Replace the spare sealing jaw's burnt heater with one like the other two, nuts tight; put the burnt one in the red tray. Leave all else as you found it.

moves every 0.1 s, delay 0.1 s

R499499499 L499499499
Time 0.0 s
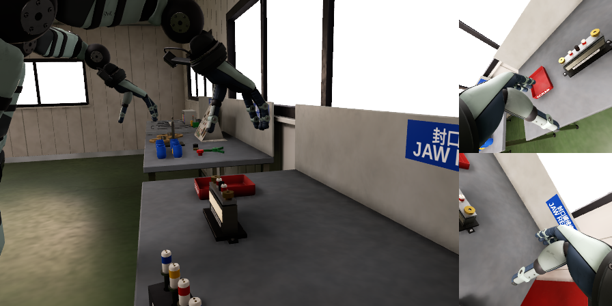C511 R503521408500600499590501543081t513490603i518589604m503590605r489590602e445479340 L434522502501600500409500458081t513510603i518411604m503411605r489410602e390474433

hold
Li501500500r500509501
Lm501500500r500536496
Li502500500m502500500r502554473
Lr502546457
Lr502523461
Lr501505479
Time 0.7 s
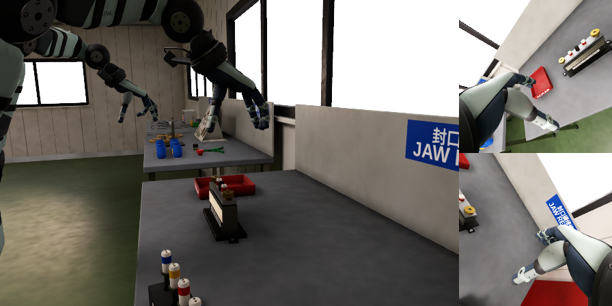C511 R503521407500600499590501543081t513490603i518589604m503590605r489590602e445479340 L434522502501600500409500458081t513510603i519411604m505411605r491462580e390474433

Lr500501493
Lr500500496
Lr500499496
Ri501500500r500491501
Rm501500500r500464495
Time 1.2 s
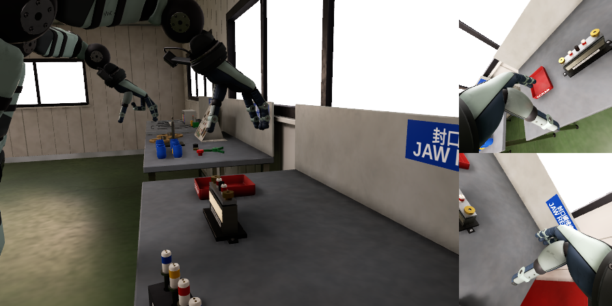C511 R503521408500600499590501543081t513490603i518589604m503590605r489590602e445479340 L434522502501600500409500458081t513511603i520411604m505411605r491467557e390474433

Ri502500500m502500500r502446473
Rr502455456
Rr502478459
Rr501496477
hold
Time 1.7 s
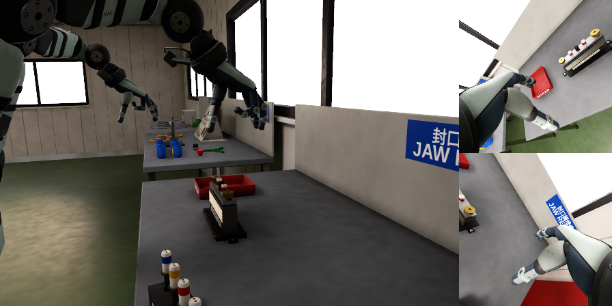C511 R503521407500600499590501543081t513490603i520589604m505590605r491534564e445479340 L434522502501600500409500458081t513511603i520411604m505411605r492466555e390474433

Rr500500497
R499500500 L499500500
R499501500e503497499 L499501500e504497501
Re506493497 Le506492500
Re507490496 Le507489499
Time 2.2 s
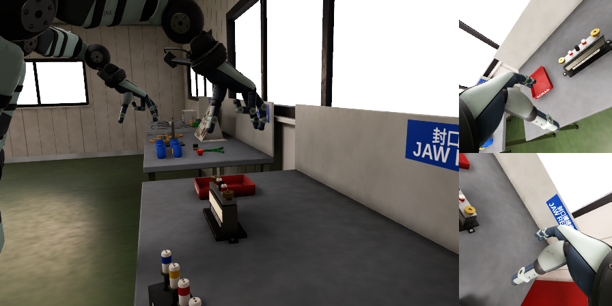C511 R503521408500600499590501543081t513489603i520589604m505590605r491534555e445478340 L434522502501600500409501458081t513511603i520411604m505411605r492466555e390473433

Re507489496 Le508488499
Re508488496 L498500499e508487500
Re507489497 Le508487500
R499499500e506491498 Le506490501
Re504494499 L499499499e504493501
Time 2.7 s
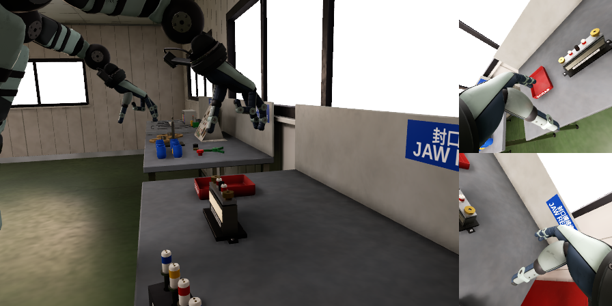C511 R503521408500600499590501543081t513489603i520589604m505590605r491534555e449472337 L434522502501600500409501458081t513511603i520411604m505411605r492466555e394466433

R499499499 Le503497501
hold
hold
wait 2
Re502499501 Le502498501
hold
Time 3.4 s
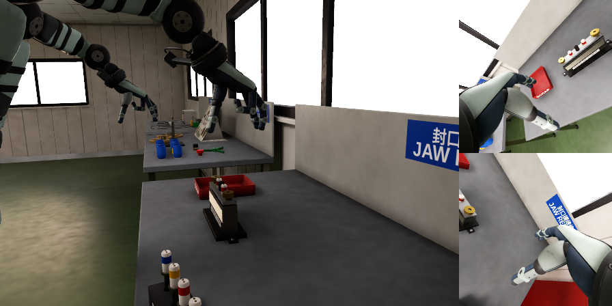C511 R503521408500600499590501543081t513489603i520589604m505590605r491534555e450470337 L434522502501600500409501458081t513511603i520411604m505411605r492466555e395464432

hold
hold
hold
R498498500 L498498499
R498493499e501494501 L498493499e501493501
R499486499e502486501 L499486500e502485501
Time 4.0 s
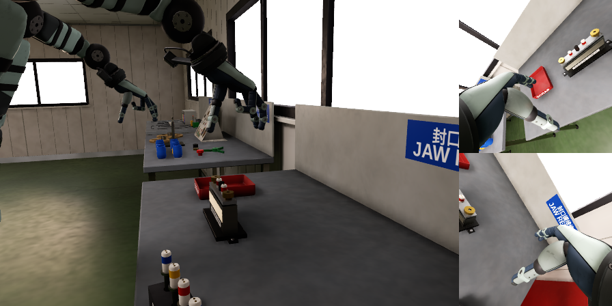C511 R503520408500600499590501543081t513489603i520589604m505590605r491534555e450470337 L434522502501600500409501458081t513511603i520411604m505411605r492466555e395464432

R499479499e501480502 L499479500e501480502
R499475499e499478503 L499475499e500479501
R498474500e499478503 L499474499e499479501
R498477500e500480502 L499476500e500479501
R499480499e502481501 L499480500e501480501
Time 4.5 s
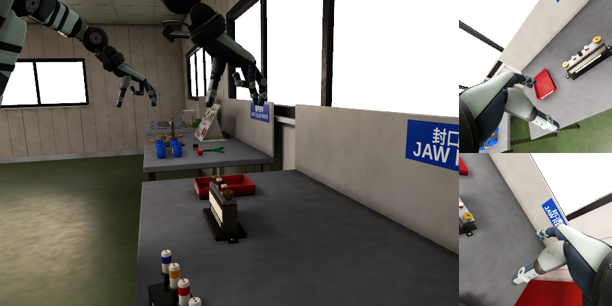C511 R503508408500600499590501543081t513489603i520589604m505590605r491534555e449459337 L434509502501600500409501458081t513511603i520411604m505411605r492466555e394453432

R500487499e504483500 L499487499e504482501
hold
R499499499
hold
hold
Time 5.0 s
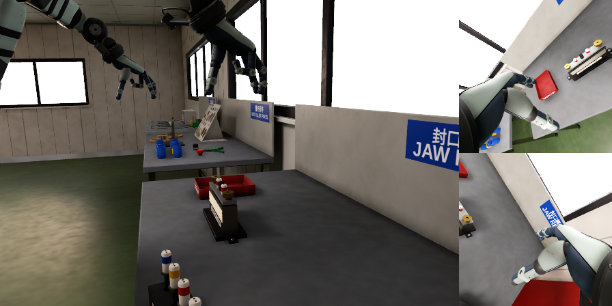C511 R503504407499600499590501543081t513489603i520589604m505590605r491534555e450452336 L434505502501600500409501458081t513511603i520411604m505411605r492466555e395446433

hold
hold
Le491495502
Le482491502
Le479490503
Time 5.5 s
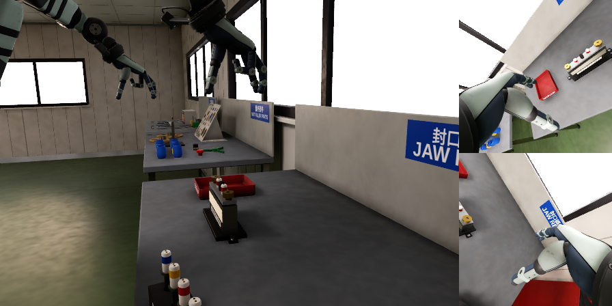C511 R503504407500600499590501543081t513489603i520589604m505590605r491534555e450452336 L434505502501600500409501458081t513511603i520411604m505411605r492466555e393445433

Le482492503
hold
hold
hold
B500501500
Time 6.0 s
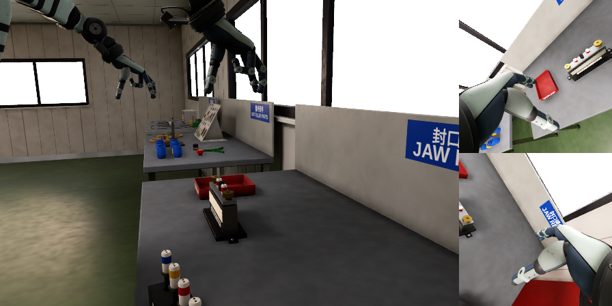C511 R503504407500600499590501543081t513489603i520589604m505590605r491534555e450452336 L434505502501600500409501458081t513511603i520411604m505411605r492466555e386442433

B503506497
R498499500 B508516492
B514528486
B518538481
B522546477
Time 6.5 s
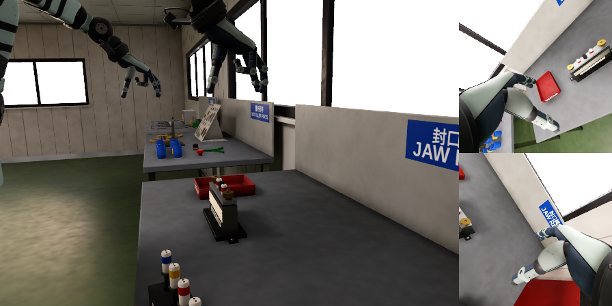C511 R504504411500600500592501540081t513489603i520589604m505590605r491534555e449453342 L438504508501600500408501460081t513511603i520411604m505411605r492466555e388442440

B526552475
L498499499 B528556473
B529557471
B529557471
B528555472
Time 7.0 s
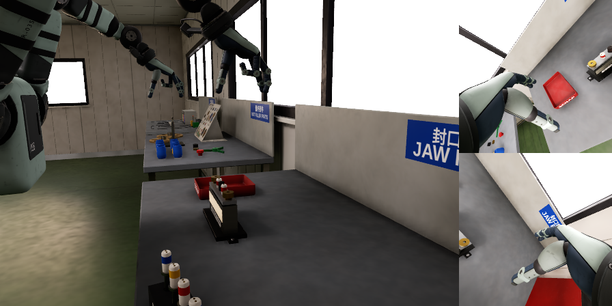C511 R508504432500600499595501531081t513489603i520589604m505590605r491534555e446453365 L452505534501600500405501470081t513511603i520411604m505411605r492466555e395442469

B525551475
B522544478
B517536482
B513527487
B507516492
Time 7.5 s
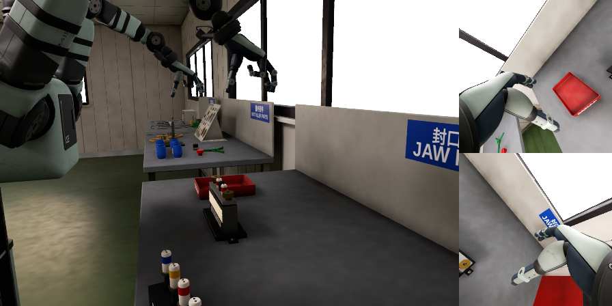C511 R513504448499600499597501523081t513489603i520589604m505590605r491534555e446452387 L466505555501600499402501478081t513511603i520411604m505411605r492466555e404442495

hold
hold
hold
hold
hold
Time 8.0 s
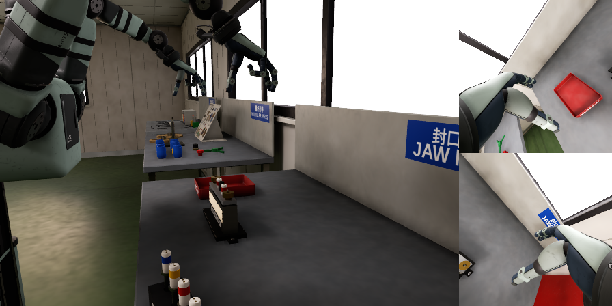C511 R513503447500600499598501522081t513489603i520589604m505590605r491534555e446452390 L467504554501600500402501479081t513511603i520411604m505411605r492466555e405442499

R500500503 L500501503
Le505502499
Le510505497
Ri500499501 Li500502501e514506496
R496503494t500504501i500494501m500496500 L501504493500505500500t500496501i500506501m500504500
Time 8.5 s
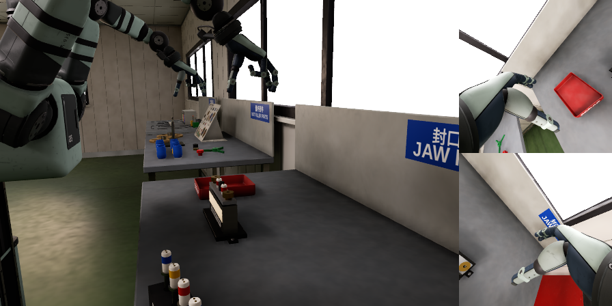C511 R513504448499600499598501522081t513489603i520589604m505590605r491534555e446453390 L467505555501600499402501479081t513511603i520411604m505411605r492466555e407443498

R493511489500499500500t500507501i500490501m500493500 L504513486500513500500t500493501i500510501m500507500
R489519481500498500500t500510501i500489500m500490500 L507523477500524500500t500490501i500511500m500510500e511505510
R484527473501497500500t500511500m500489500 L511532468500534500500t500489500i500511500m500511500e514506518
R481534468501496500500t500511500i500494499m500489500 L514537460500543501500t500489500i500511500m500511500e517508526
R479539467500495500500t500511500i500496500m500488500 L516538456500549501500t500489500i500505500m500512500e520511533
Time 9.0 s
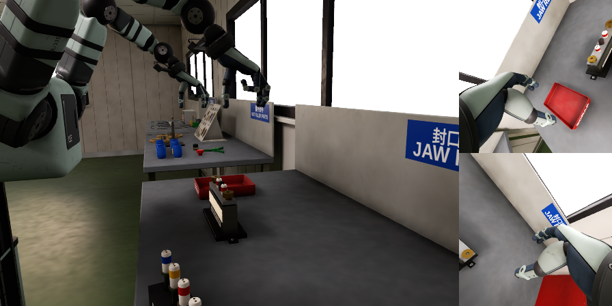C511 R507513438500600500597500525063t513501604i520576605m505578605r491534555e445455379 L471517544500600500402500521063t513499604i520426605m505422605r492466555e413445502

R480543479500493500500t500506500i500495500m500495500 L516536457499552500500t500494500i500504500m500505500e522515536
R482548496500491500500t500505500i500495500m500495500 L516533459499554500500t500495500i500503500m500505500e522519539
R486546517500490500500i500495500 L516529463499554500500t500493500i500504500e523523539
R491539535500490500500t500513499i500495500m500493499r500500499 L515525466499553499500t501479497i499511499m500510498r500500498e525529536
R495533545500490500500t500501500i500499500m500499500r501500500 L514522468499553499500t500499500i500501500m500501500r500500501e528536532
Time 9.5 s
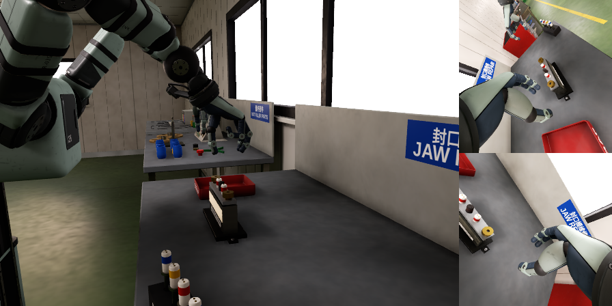C511 R499537436500600500592500540046t513510604i520568605m505569605r491534555e448466366 L480535521499600500464500593043t513488604i520433605m505432605r492466555e424454520

R497530548500490500500t500511499i500494500m500494499r500500499 L513519468499554500500i500498500r500500501e532545528
R498530541500492500500t500495500i500501500m500502500r500500501 L513517468499554500500r500500501e534554522
R498532529500494500500 L513517468499552500500e534561513
R498529516 L511519471499547500500e529556498
R498522506500498499500 L509524474499542500500t500501500e526549483
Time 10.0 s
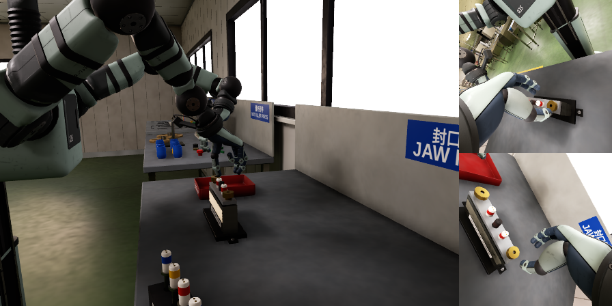C511 R498555457499600499585501553041t513513604i520567605m505567605r492534556e461470384 L488546505500600500559500581043t513488604i519433605m505432605r492466556e441479531

R498514501 L504526480499531500500e520540479
L500524489500516499500e513528486
L499516497500505499500e506516493
R498499501 L498507501
hold
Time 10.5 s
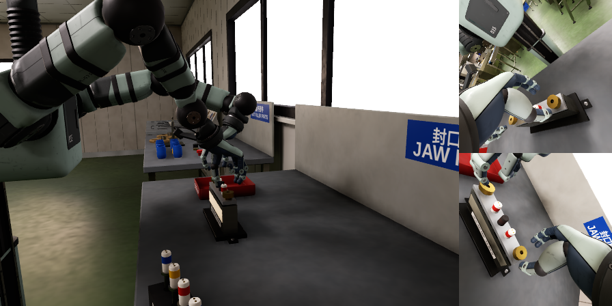C511 R498560458500600499584500554044t513511604i520568605m505567605r492534556e464474387 L491558498500600499584501554044t513489604i519433605m505432605r492466556e449495524

L498500500
hold
hold
hold
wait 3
R498499500 L496499499
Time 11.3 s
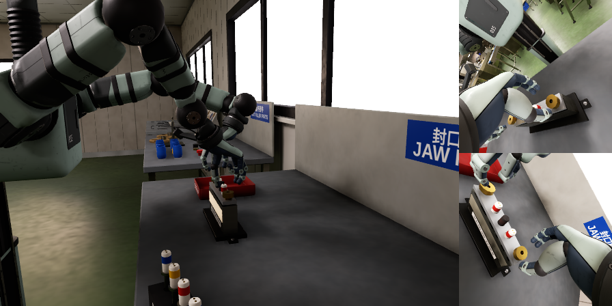C511 R498560458500600499584500554044t513511604i520568605m505567605r492534556e464474387 L491558498500600499584500554044t513489604i519433605m505432605r492466556e450496524

hold
R498498500 L497499500
hold
hold
R498508501501501500500t500502500i500499500m500499500 L498509501t500499500i500501500m500501500
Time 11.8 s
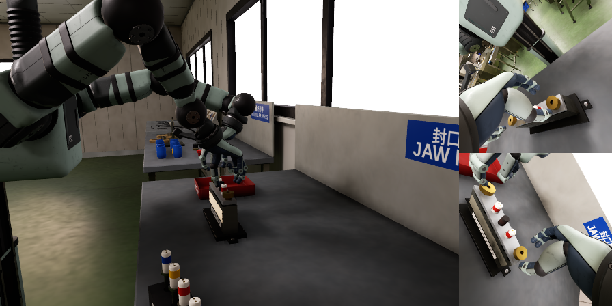C511 R498560458500600499584500554044t513511604i520568605m505567605r492534556e464474387 L490558498500600499584500554044t513489604i519433605m505432605r492466556e449495524

R497515503t500504500 L498519502501500500500t500496500i500502500m500502500
R498517502t501515498i500493499m500494499r500500498 L499522502t501486498i500507499m500507498r500500498
R499514501t500501500i500498500m500498500r500500499 L499519501t500499500i500501500m500501500r501500500
R499508500t500510499i500494500m500495500r500500499 L498511500m500500501r500500501
R498502500t499494501i500502501m500501501r500500501 Lm500498501r500500501
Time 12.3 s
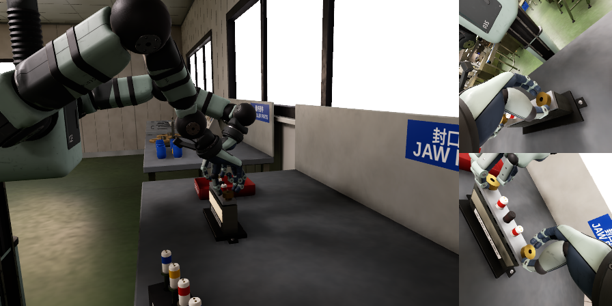C511 R497567459500600500585500553031t513520603i520563605m505564604r492534555e467477389 L490567499499600500584500554031t513481604i519437605m505437604r492466555e451500523

L497499500
Rt500493501i500503500 Lt500501500
Rt500501500i500497499m500498500 Lt500498500i500502500m500502500
Rt500505500i500494500m500495500 Lt500494500i500505500m500506500
Ri500495500 Lt500493500i500509500m500509500
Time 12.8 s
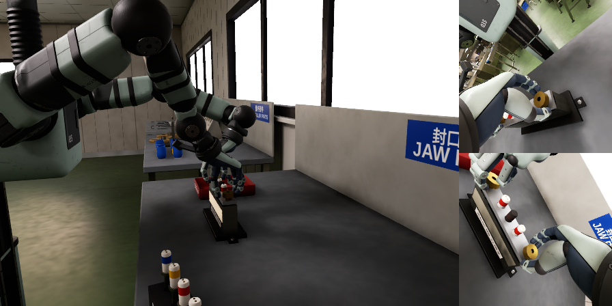C511 R497568459500600500585500553037t512515605i520564605m505564605r492534556e467478389 L490567499500600500584500554039t513486604i519435605m505435605r492466556e451501523

R499499500t500505500i500496500m500495500 Lt500495500i500505500m500505500
Rt500504500i500499500m500501500 Lt500496500i500505500m500505500
Rt500504500m500501500 Lt500499500i500502500
Ri500497499m500497499 Lt501489497i500507498m500506497r500500499
Rt501514496i499491498m500490497r500500498 Lt502476492i499512496m500511495r500500497
Rt503526489i498484495m500484494 Lt504467485i498517494m499516492
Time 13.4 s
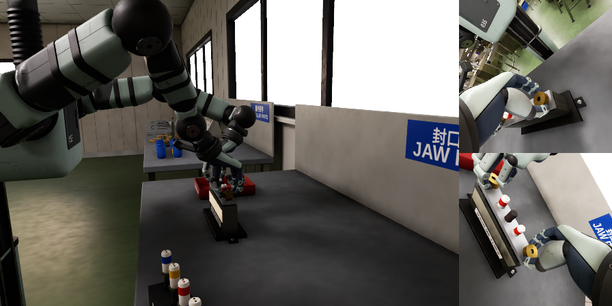C511 R497568459500600500585500553026t513522605i520560606m505561606r492534556e467478389 L490567499500600500584500554025t513480605i520443605m505443605r492466556e451500523

Rt504531485i498482494m499483493r500500497 Lt503468486m499515493
R498499500500498500500t504530486 L497499500500499499500t503468486i497517494m499516493r500500498
R499499500500489500500t502524490i499485496m500487495r500500498 L497499499500489499500r500500498
R500499500500478500500t502521492i498487497m501488496r500500498 L497499499500477499500t504469487m500515494r500500498
R500499500500465500500t502522492r500500498 L497500499500465499500t504471488i498516495m501513495r500500498
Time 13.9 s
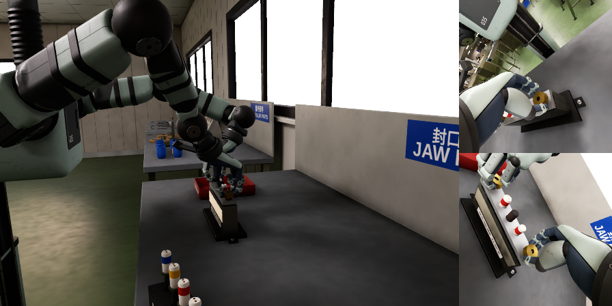C511 R497568459500600500581500559021t513525604i520558605m504558605r492534552e467479387 L490567499500600500581500559021t512478604i519444605m504445604r492466552e450499523

R499500500500455499500t502523491r500500498e500515477 L497500499500456500500t504477492i499512497m501509497r500500498
R499500500500450499500 L498500500500451500500t503482495i500509498m501506498r500500498
R499500500500449499500t502526489i498487496m500487495r500501498 L498501501501450500500t504482495r500499498
R499499500500449499500t502528488i498485495m499486495r500501498 L497501502501450500500t505483495i499507498
R498500500500450499500t501529487 L497501502501450500500t505484496m500506498
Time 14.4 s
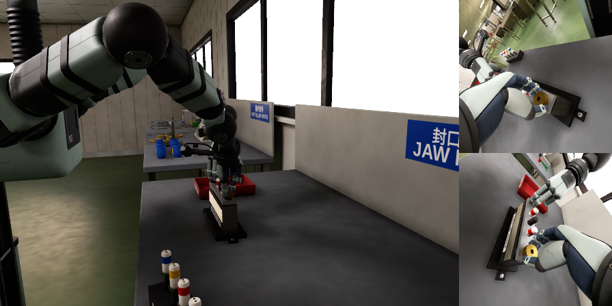C511 R498568459500600500513500599021t514524604i520557605m505558605r492534550e467484380 L490567499500600500513500599021t510479604i520445605m505445605r492466549e445479520

R498500500499450500500r500501498 L496501502501450500500t506484496r500499499
R498499501499450500500 L496501502501450500500t506482495i498509498m500508498
R498499501500449499500t501528488m501485494r500501499 L496502502501450500500t506480494i498510497m499510497
R497499501500449499500 L495502501501450500500i498512496m499510496r500499499
R497499501499450500500t500527488m501486494 L495502501501451500500e488486475
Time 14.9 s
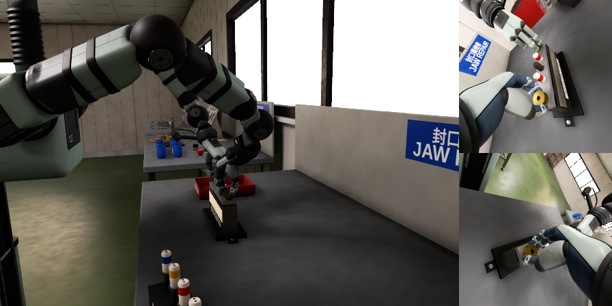C511 R498568458500600501428500569021t514524604i520557605m504558605r492536547e471484401 L491567499501600500427501569021t511477604i520443605m505444605r492465547e436463512

R497499501499450500500t499523491i499488497m500488496 L496501501501451500500t505482494e490489487
R496499501499450499500t500525490i499487496m500487495 L496500501501450500500t505480493i498514496m500510496e495495489
R496499501500450499500t500524490i499488496 L496500501501450499500t504478492i498515496m500511496e503503490
R496499501500450500500t499524491i498489497m500489496e489514538 L497499500501450499500t503477491i498516495e510511491
R496499500499452500500t499523491i498491497e491516531 L498499499501451500500e516518491
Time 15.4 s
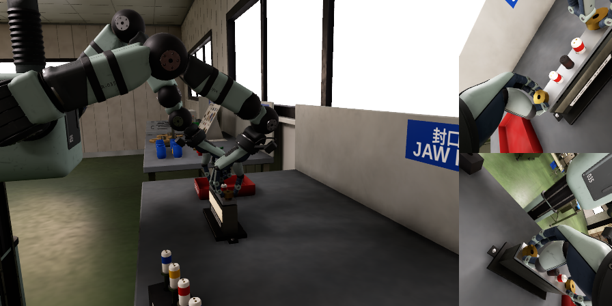C511 R498568459500600501402500482021t514523604i521556605m505557605r492536547e467486429 L490567499501600500401501483020t515477604i520442605m505446604r492464547e431458503

R496499500499459499500e491513524 L498498499500459499500t501481494i497514496m500507498e517519494
R496499500499470500500t499522492m500491497e493510517 L498498500500469499500t501485496i497511497m501504499
R496499500500485500500e497507508 L498498501500483499500t501487496i498510497e508510495
Rt499525490i498490497m500489496e501505501 Lt501487496m500503499
R496499499500500500500 L498499500
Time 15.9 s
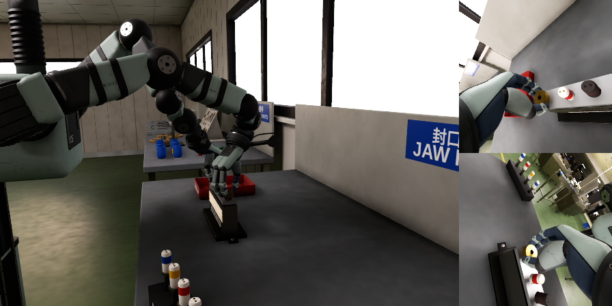C511 R498567459500600500432499427021t514523604i520556605m505557605r492536547e463491440 L490567499501600500432500427021t514478604i520443605m505446605r492464547e436465499

Lt501485496m500504498
Rt499519494i499492498m500492497 Lt501490498i499506499m500502499
R497499500501502500500t499507498i500497499m500497499 L499499500500501500500t500497500i499502500m500501500
R498499500501504500500t500499500i500501500m500501500 L500500500500503500500t500501500i500499500m500499500
R499499500500507500500e508509491 L500500500500506500500
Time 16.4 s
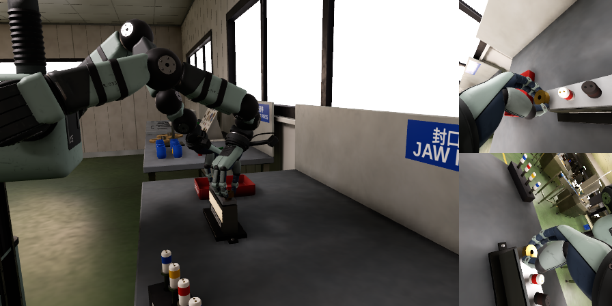C511 R498567459499600500433499426022t514523604i520557605m506558605r492536547e463491440 L490567499501600500432500427022t514479604i520443605m505446605r492464547e437465499

R500500500500511500500t500499500i499501500 L500500500500510500500t500501500m500499500
R500500500500521500500m500501500 L500500500500520501500i500499500m500499500
R499500500500532500500t500497500i500502500m500502500 L499500500500531501500t500502500i500497500m500497500
R498500500501542500500t500493500i500506500m500506500r500499502 L498501500500541501500t500506500i500493500m500490500r500501502
R498500500501548500500t499493500i500508500m500507499r500499504 L498500499499547501500t499508500i500492500m500488500r500501504
